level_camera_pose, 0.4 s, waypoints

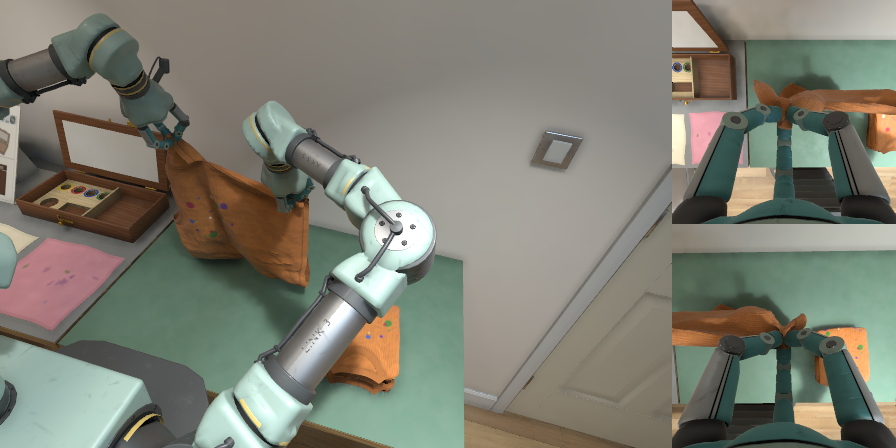R -47 497 683, 12 88 46, 72 24 -65, 2, tips 0 -10 144, 8 4 143, -8 4 144. L -314 414 753, 12 88 46, 95 -24 21, 3, tips 0 10 144, 9 -4 144, -8 -4 144. Base. Camera 819, 6 63 77, 100 -10 0
R488624421512588546572524435002t500500500i500500500m500500500 L421603438512588546595476521003t500500500i500500500m500500500 B500500500

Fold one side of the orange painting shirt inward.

R486633411510592538572519433000t500510495i488493492m514492491 L419613428510592537595480523000t500490495i487507492m513507491
